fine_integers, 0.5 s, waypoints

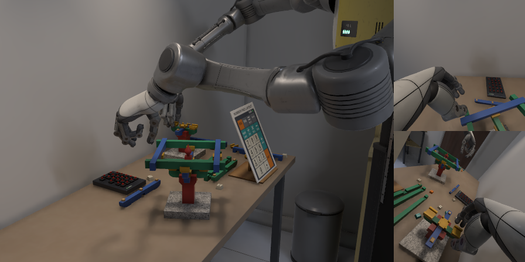R 484 -529 912, -1 1 -100, 69 73 0, 36, tips 14 24 134, 26 76 135, 7 77 136, -11 45 68. L 674 -69 1007, -14 -36 -92, -96 29 4, 25, tips 15 -30 134, 26 -71 136, 7 -72 136, -11 -43 71. Base. Camera 797 794 1288, -28 -92 -29, -96 29 0
48412,-52869,91154,-11580,-29105,-43,3611,1423,2414,13409,2586,7637,13527,692,7653,13564,-1076,4492,6797,67403,-6947,100724,16683,-22385,2893,2512,1515,-2995,13432,2597,-7105,13572,700,-7151,13552,-1062,-4310,7126,0,0,0

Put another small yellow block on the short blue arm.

48437,-52816,98276,-11580,-29105,-42,3624,1415,2471,13410,2584,7648,13525,689,7633,13562,-1078,4339,7079,67410,-6950,100718,16684,-22385,2893,2544,1470,-2931,13435,2595,-7111,13571,698,-7158,13550,-1061,-4309,7136,16,22,4
